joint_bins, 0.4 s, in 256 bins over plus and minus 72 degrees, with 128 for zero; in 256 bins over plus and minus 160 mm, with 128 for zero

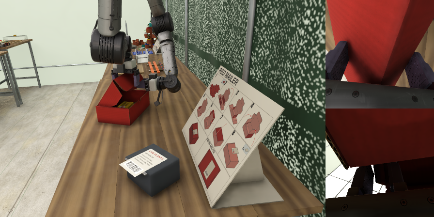R joints -19 19 -79 62 -90 -106 -36, 55 -199 923, 94 -35 -4, 35 94 3, 25. L joints 9 3 -89 92 9 -89 -19, 109 -103 958, 0 0 -100, -95 31 0, 94. Torso joints 681. Base. Camera -61 984 1277, 1 -92 -39, -100 1 -4

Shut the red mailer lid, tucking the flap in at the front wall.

118 121 138 119 116 128 132 69 128 128 128 128 128 128 128 254 128 128 128 128
